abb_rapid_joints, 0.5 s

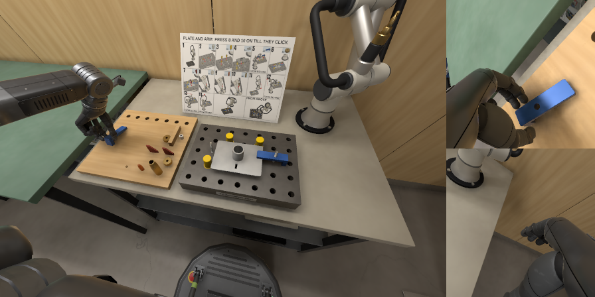R joints 65 114 -32 129 96 -70 37, 348 -421 242, 0 0 -100, 99 -17 0, 96, tips 15 -12 123, 21 106 124, 4 106 125, -13 107 122, -28 104 102. L joints 124 67 -127 88 77 -96 101, 444 526 53, -27 -16 -95, -2 -99 17, 35, tips 15 -22 125, 24 -72 125, 6 -71 125, -10 -41 65, -21 -39 60. Torso joints 177. Base. Head 12 44. Camera 156 17 489, 57 15 -80, 20 -98 -4
T_ROB_R: MoveAbsJ [65.4,114.0,-31.6,129.4,95.8,-70.3,36.6], vmax, fine, tool0;
T_ROB_R: g_MoveTo 96.0;
T_ROB_R: Set_thumb [15.0,-12.0,123.1];
T_ROB_R: Set_index [21.1,105.6,124.2];
T_ROB_R: Set_middle [4.0,106.3,125.3];
T_ROB_R: Set_ring [-12.5,106.7,121.6];
T_ROB_R: Set_little [-28.1,104.4,102.2];
T_ROB_L: MoveAbsJ [123.5,67.4,-127.0,88.1,76.6,-95.9,101.2], vmax, fine, tool0;
T_ROB_L: g_MoveTo 34.7;
T_ROB_L: Set_thumb [14.6,-21.7,124.6];
T_ROB_L: Set_index [23.8,-71.5,125.4];
T_ROB_L: Set_middle [6.4,-71.2,125.3];
T_ROB_L: Set_ring [-10.2,-40.7,65.5];
T_ROB_L: Set_little [-21.4,-39.0,59.6];
Set_torso [177.2];
Set_base [0.0,0.0,0.0];
Set_head [12.0,44.0];

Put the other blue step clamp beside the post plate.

T_ROB_R: MoveAbsJ [65.3,114.0,-31.7,129.4,95.8,-70.2,36.7], vmax, fine, tool0;
T_ROB_R: Set_thumb [14.9,-12.0,123.1];
T_ROB_L: MoveAbsJ [123.3,67.3,-127.0,87.9,76.6,-95.7,101.2], vmax, fine, tool0;
T_ROB_L: g_MoveTo 25.4;
T_ROB_L: Set_thumb [14.6,-27.7,124.6];
T_ROB_L: Set_index [23.8,-66.5,125.4];
T_ROB_L: Set_middle [6.4,-66.2,125.3];
T_ROB_L: Set_ring [-10.2,-40.7,65.6];
T_ROB_L: Set_little [-21.1,-39.0,59.6];
